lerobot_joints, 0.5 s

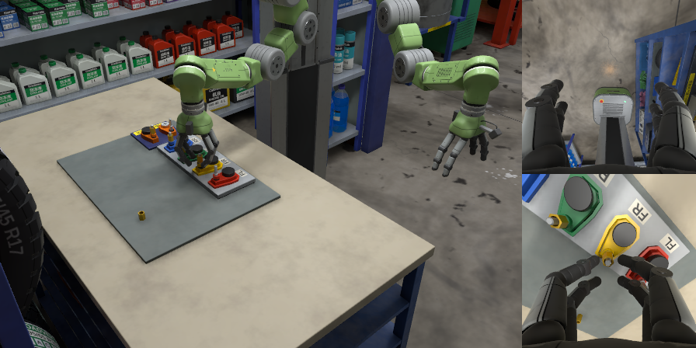R joints 70 -31 87 54 126 140 8, 212 -547 79, 0 0 -100, 67 75 0, 25, tips 18 -21 147, 18 21 146, -18 21 147, -18 -20 146. L joints -15 43 -6 77 118 150 -137, 601 57 76, 0 0 -100, 0 -100 0, 126, tips 18 74 147, 18 -74 147, -18 -74 147, -18 74 147. Torso joints 751. Base. Camera 1335 -1005 826, -72 42 -55, 51 86 -1
{"right_j1.pos": 69.6, "right_j2.pos": -31.4, "right_j3.pos": 86.7, "right_j4.pos": 53.6, "right_j5.pos": 126.2, "right_j6.pos": 139.7, "right_j7.pos": 8.4, "right_grip.pos": 20, "right_thumb_x.pos": 18.0, "right_thumb_y.pos": -20.8, "right_thumb_z.pos": 146.7, "right_index_x.pos": 18.4, "right_index_y.pos": 20.5, "right_index_z.pos": 146.2, "right_middle_x.pos": -18.4, "right_middle_y.pos": 20.6, "right_middle_z.pos": 146.6, "right_ring_x.pos": -18.4, "right_ring_y.pos": -20.4, "right_ring_z.pos": 146.4, "left_j1.pos": -15.0, "left_j2.pos": 42.9, "left_j3.pos": -6.5, "left_j4.pos": 77.1, "left_j5.pos": 118.2, "left_j6.pos": 150.0, "left_j7.pos": -136.8, "left_grip.pos": 100, "left_thumb_x.pos": 18.4, "left_thumb_y.pos": 74.0, "left_thumb_z.pos": 146.6, "left_index_x.pos": 18.4, "left_index_y.pos": -74.1, "left_index_z.pos": 146.5, "left_middle_x.pos": -18.4, "left_middle_y.pos": -74.1, "left_middle_z.pos": 146.5, "left_ring_x.pos": -18.4, "left_ring_y.pos": 74.1, "left_ring_z.pos": 146.5, "t1.pos": 750.7, "forward.pos": 0.0, "left.pos": 0.0, "turn_left.pos": 0.0}

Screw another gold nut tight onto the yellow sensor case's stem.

{"right_j1.pos": 68.0, "right_j2.pos": -36.8, "right_j3.pos": 88.2, "right_j4.pos": 58.0, "right_j5.pos": 125.5, "right_j6.pos": 140.5, "right_j7.pos": -59.6, "right_grip.pos": 20, "right_thumb_x.pos": 18.0, "right_thumb_y.pos": -20.7, "right_thumb_z.pos": 146.8, "right_index_x.pos": 18.4, "right_index_y.pos": 20.9, "right_index_z.pos": 146.4, "right_middle_x.pos": -18.4, "right_middle_y.pos": 20.8, "right_middle_z.pos": 146.6, "right_ring_x.pos": -18.4, "right_ring_y.pos": -20.7, "right_ring_z.pos": 146.5, "left_j1.pos": -15.1, "left_j2.pos": 42.9, "left_j3.pos": -6.3, "left_j4.pos": 77.1, "left_j5.pos": 117.8, "left_j6.pos": 150.4, "left_j7.pos": -137.2, "left_grip.pos": 100, "left_thumb_x.pos": 18.4, "left_thumb_y.pos": 74.0, "left_thumb_z.pos": 146.6, "left_index_x.pos": 18.4, "left_index_y.pos": -74.1, "left_index_z.pos": 146.5, "left_middle_x.pos": -18.4, "left_middle_y.pos": -74.1, "left_middle_z.pos": 146.5, "left_ring_x.pos": -18.4, "left_ring_y.pos": 74.1, "left_ring_z.pos": 146.5, "t1.pos": 749.4, "forward.pos": 0.0, "left.pos": 0.1, "turn_left.pos": 0.0}
